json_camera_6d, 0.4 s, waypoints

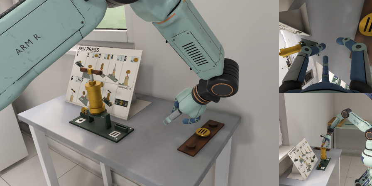R 122 75 768, -34 44 83, 15 90 -42, 44, tips 0 -8 146, 35 20 147, -36 21 147. Base. Camera 470, -8 -92 -39
{"arm": {"position": [0.122, 0.075, 0.768], "rotation": [0.929, 0.022, 0.369, 0.146, 0.895, -0.421], "gripper": 0.044, "thumb": [0.000, -0.008, 0.146], "index": [0.035, 0.020, 0.147], "middle": [-0.036, 0.021, 0.147]}, "base": [0.000, 0.000, 0.000]}

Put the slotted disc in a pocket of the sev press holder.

{"arm": {"position": [0.217, 0.089, 0.775], "rotation": [0.778, -0.305, 0.549, 0.465, 0.868, -0.176], "gripper": 0.044, "thumb": [0.000, -0.008, 0.147], "index": [0.035, 0.021, 0.147], "middle": [-0.036, 0.020, 0.147]}, "base": [0.000, 0.000, 0.000]}
